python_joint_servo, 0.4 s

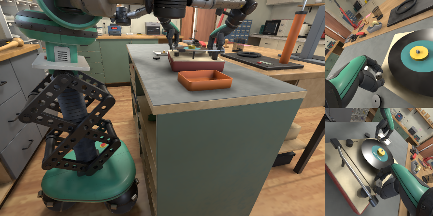R joints 95 41 -81 48 120 -86 -80, 613 -276 929, -1 0 -100, 6 100 0, 15, tips 16 33 124, 25 61 125, 5 66 125, -10 43 56, -22 41 51. L joints 90 13 -79 93 44 -105 94, 536 -25 936, 0 1 -100, -92 -40 0, 17, tips 15 -30 123, 23 -60 125, 6 -64 125, -10 -43 55, -22 -42 50. Torso joints 213. Base. Camera 18 -861 1057, 42 78 -47, 88 -47 1
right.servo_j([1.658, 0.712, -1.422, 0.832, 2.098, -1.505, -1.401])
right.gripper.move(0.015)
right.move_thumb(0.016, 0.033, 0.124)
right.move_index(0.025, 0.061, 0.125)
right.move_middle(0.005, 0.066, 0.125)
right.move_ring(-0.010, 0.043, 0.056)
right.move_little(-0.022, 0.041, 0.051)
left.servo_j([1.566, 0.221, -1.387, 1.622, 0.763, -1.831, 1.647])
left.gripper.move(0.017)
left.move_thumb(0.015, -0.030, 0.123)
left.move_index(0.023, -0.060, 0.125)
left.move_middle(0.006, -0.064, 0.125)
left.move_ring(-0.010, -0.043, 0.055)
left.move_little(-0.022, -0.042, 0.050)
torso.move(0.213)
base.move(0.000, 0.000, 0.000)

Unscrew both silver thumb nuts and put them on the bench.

right.servo_j([1.651, 0.770, -1.419, 0.924, 2.078, -1.411, -1.262])
right.gripper.move(0.017)
right.move_thumb(0.016, 0.032, 0.124)
right.move_index(0.025, 0.062, 0.125)
right.move_middle(0.006, 0.067, 0.126)
right.move_ring(-0.010, 0.042, 0.056)
right.move_little(-0.021, 0.041, 0.051)
left.servo_j([1.566, 0.217, -1.388, 1.618, 0.765, -1.831, 1.646])
left.gripper.move(0.002)
left.move_thumb(0.018, -0.055, 0.114)
left.move_index(0.021, -0.047, 0.120)
left.move_middle(0.006, -0.050, 0.119)
left.move_ring(-0.011, -0.044, 0.055)
